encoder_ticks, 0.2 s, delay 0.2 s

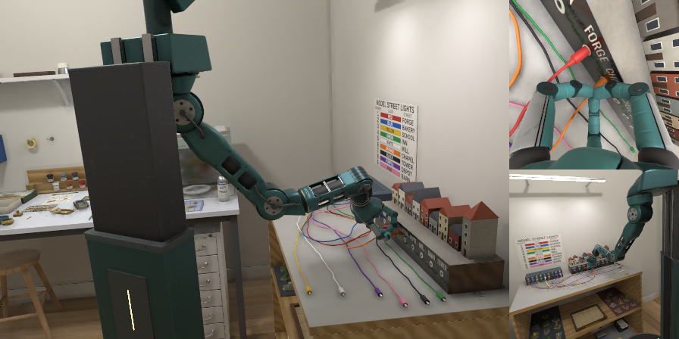R joints 51 33 71 32 -84 57, 496 -439 40, 34 -54 -77, -53 -79 32, 1, tips 0 -9 138, 6 3 135, -9 5 138. Torso joints 666. Base. Camera -766 -665 572, 85 47 -24, 47 -88 -7
2628,2421,2856,2411,1091,2696,1,0,-9,138,6,3,135,-9,5,138,666,0,0,2048

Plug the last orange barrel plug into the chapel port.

2628,2420,2858,2410,1089,2698,15,0,-15,136,13,7,136,-13,8,136,666,0,0,2048
